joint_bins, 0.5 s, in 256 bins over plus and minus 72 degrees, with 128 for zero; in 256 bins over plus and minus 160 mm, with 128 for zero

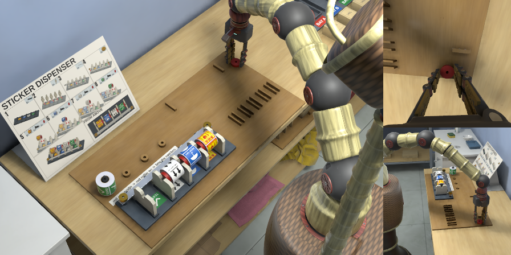R joints 35 51 17 57 0 54 52, 656 -444 38, 0 0 -100, 100 4 0, 37. Torso joints 249. Base. Camera -102 821 1492, 38 -49 -79, -80 -60 -1

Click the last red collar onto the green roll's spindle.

117 112 135 145 127 121 139 56 128 128 128 128
